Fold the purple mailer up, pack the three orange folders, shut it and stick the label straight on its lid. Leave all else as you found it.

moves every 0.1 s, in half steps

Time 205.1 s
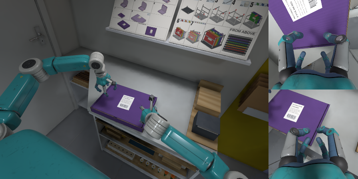C542 R523634356498564577572554457028t500480623i521500624m500521623r479500623e580622275 L469638401513598512516510402074t500544623i543500623m500456623r457500623e387596382

L607530483479452517500
L607532485481454516500t500501500
L599544484486466511500
L582554484493480506500
L547550492498492500500
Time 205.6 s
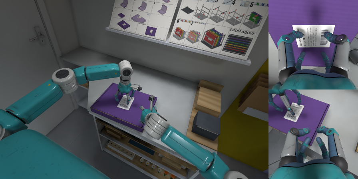C542 R523634356498564577572554457028t500480623i521500624m500521623r479500623e580621275 L494651396499600500545500411076t500545623i544500623m500455623r455500623e424602373

L516538497
L500528500
L498520498500500500500
hold
L498516500i501500500
hold
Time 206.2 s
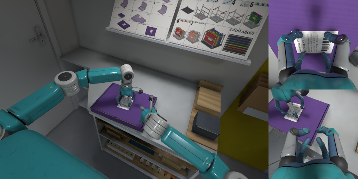C542 R522634355498564577572554457028t500480623i521500624m500521623r479500623e580622275 L495655397500600501545501411076t500545623i544500623m500455623r455500623e427605372

Lr500500501
hold
L498516500500504500500i501500501
L498516500500508500500
L498516500498510500500
L498516500498512500500i501500501
